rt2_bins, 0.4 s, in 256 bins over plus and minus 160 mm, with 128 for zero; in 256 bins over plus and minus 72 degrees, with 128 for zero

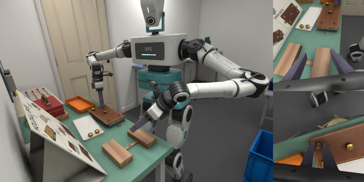R 338 -264 867, 0 0 -100, 57 82 0, 23. L 433 126 902, 12 -70 -71, -99 -17 0, 76. Base. Camera 874 517 1281, -71 -62 -34, -63 77 -7

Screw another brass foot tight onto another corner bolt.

0 128 128 128 128 128 37 229 128 128 128 128 128 128 103 128 128 128
